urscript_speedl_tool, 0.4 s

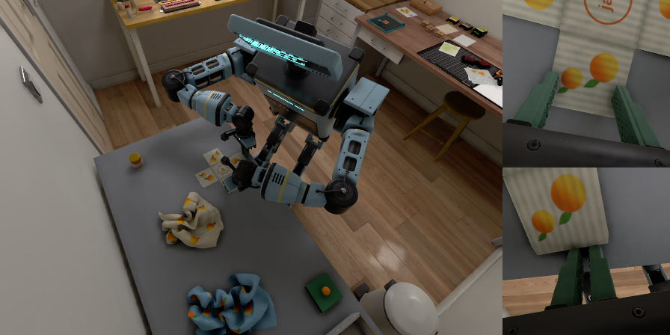R 17 914 672, 7 99 -8, -53 11 84, 9. L -30 914 513, -21 93 31, 83 0 56, 56. Base. Camera 930, 4 84 55, 100 -5 0

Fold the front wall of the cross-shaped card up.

speedl(in_tool([0.038, -0.011, -0.079, -0.22, 0.00, 0.02]), a=5) # right
rq_move(233) # right
speedl(in_tool([0.000, 0.000, 0.000, 0.00, 0.00, 0.00]), a=5) # left
rq_move(125) # left
set_base([0.000, 0.000, 0.000])
